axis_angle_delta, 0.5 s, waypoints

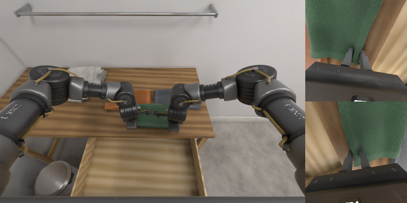R 487 -101 838, 21 0 -98, 98 0 21, 22. L 498 98 838, 21 0 -98, -98 1 -21, 22. Base. Head 0 52. Camera 123 0 1522, 62 0 -79, 0 -100 0

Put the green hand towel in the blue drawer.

right position: 0.9 -0.1 -0.3; rotation: 0.02 -1.00 -0.01 1.9; gripper: 0.8
left position: 0.8 0.0 -0.4; rotation: -0.03 -1.00 -0.01 2.0; gripper: 0.7
